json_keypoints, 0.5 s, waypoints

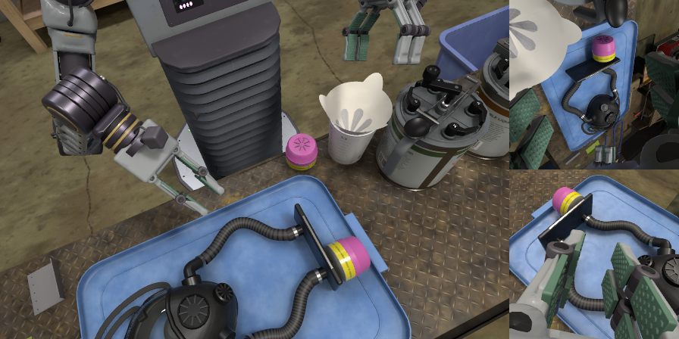R 553 -174 241, 59 45 -67, 47 -87 -17, 30. L 487 192 321, 54 -34 -77, 84 20 50, 99. Camera 815 -145 720, -48 13 -87, 40 91 -9
{"right": {"points": [481.8, -227.9, 320.8, 541.5, -152.3, 245.0, 564.7, -195.6, 236.5]}, "left": {"points": [422.2, 232.9, 414.0, 536.8, 204.0, 350.8, 436.3, 180.7, 291.4]}}

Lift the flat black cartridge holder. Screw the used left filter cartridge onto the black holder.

{"right": {"points": [561.6, -72.0, 318.0, 615.7, -34.2, 214.7, 622.0, -83.6, 212.0]}, "left": {"points": [448.5, 121.8, 408.1, 529.0, 112.5, 301.5, 413.2, 128.2, 279.1]}}
